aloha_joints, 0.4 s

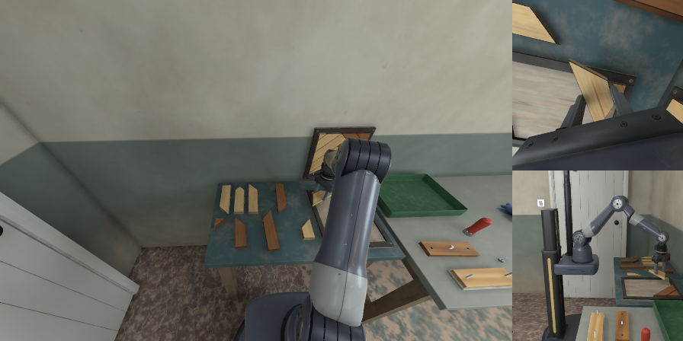R joints 21 54 66 0 61 -139, 576 -197 78, -1 0 -100, 88 48 -1, 49. Torso joints 500. Base. Camera 26 149 733, 75 -3 -66, -4 -100 0
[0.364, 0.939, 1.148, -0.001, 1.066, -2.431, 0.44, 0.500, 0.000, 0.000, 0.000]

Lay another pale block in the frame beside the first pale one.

[0.388, 1.019, 1.033, 0.003, 1.090, -2.740, 0.33, 0.500, 0.000, 0.000, 0.000]
